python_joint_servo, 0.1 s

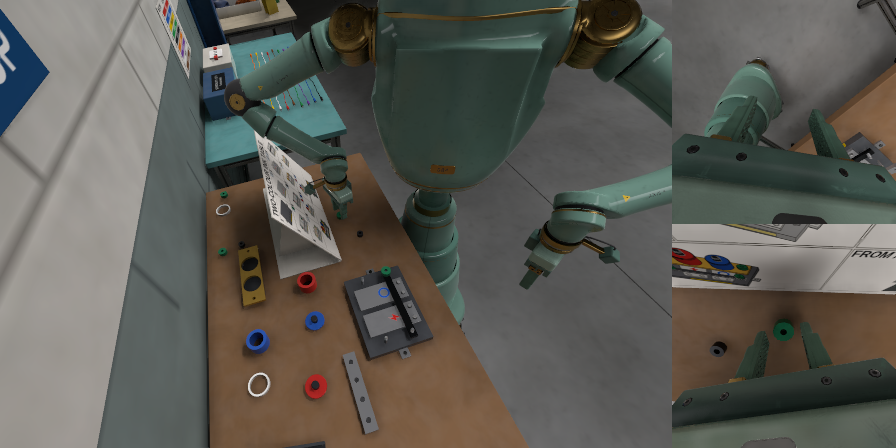R joints 44 68 -119 129 37 -67 154, 121 -296 34, 0 0 -100, -71 -70 0, 41. L joints 54 53 -82 118 90 -98 153, 337 225 142, -1 0 -100, 84 -54 0, 66. Torso joints 513. Base. Camera 802 -66 806, -61 -23 -76, -24 97 -10
right.servo_j([0.774, 1.191, -2.078, 2.255, 0.641, -1.167, 2.689])
right.gripper.move(0.041)
left.servo_j([0.939, 0.921, -1.426, 2.059, 1.568, -1.705, 2.671])
left.gripper.move(0.066)
torso.move(0.513)
base.move(0.000, 0.000, 0.000)

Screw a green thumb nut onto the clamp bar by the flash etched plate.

right.servo_j([0.722, 1.161, -2.039, 2.197, 0.622, -1.139, 2.679])
left.servo_j([0.941, 0.922, -1.426, 2.061, 1.570, -1.707, 2.673])
